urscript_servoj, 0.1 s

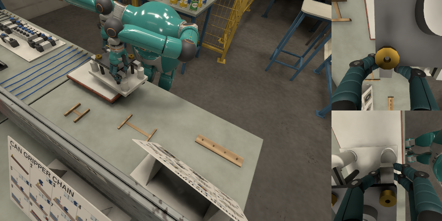R joints 135 67 -78 125 -60 89 100, 354 -108 195, 0 -1 -100, -97 23 0, 15, tips 0 -15 145, 12 21 147, -12 14 146. L joints 122 45 -67 88 -77 103 -120, 499 40 192, 1 0 -100, -97 22 -1, 13, tips 0 13 145, 12 -11 146, -12 -22 146. Torso joints 411. Base. Camera 1027 452 765, -59 -18 -79, -39 92 8
servoj([2.3587, 1.1691, -1.3690, 2.1758, -1.0393, 1.5582, 1.7455]) # right
rq_move(224) # right
set_thumb([0.000, -0.015, 0.145]) # right
set_index([0.012, 0.021, 0.147]) # right
set_middle([-0.012, 0.014, 0.146]) # right
servoj([2.1231, 0.7901, -1.1622, 1.5411, -1.3357, 1.7927, -2.1007]) # left
rq_move(229) # left
set_thumb([0.000, 0.013, 0.145]) # left
set_index([0.012, -0.011, 0.146]) # left
set_middle([-0.012, -0.022, 0.146]) # left
set_torso([0.411])
set_base([0.000, 0.000, 0.0000])

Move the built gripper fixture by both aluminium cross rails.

servoj([2.3362, 1.3523, -1.3431, 2.2546, -1.0128, 1.6031, 1.6175]) # right
rq_move(255) # right
set_thumb([0.000, 0.010, 0.131]) # right
set_index([0.012, -0.003, 0.137]) # right
set_middle([-0.012, -0.005, 0.137]) # right
servoj([2.1712, 0.6666, -1.1730, 1.4662, -1.3296, 1.7888, -2.0077]) # left
rq_move(255) # left
set_thumb([0.000, -0.012, 0.130]) # left
set_index([0.012, 0.007, 0.137]) # left
set_middle([-0.012, -0.001, 0.138]) # left
set_torso([0.412])
set_base([0.000, 0.000, 0.0002])
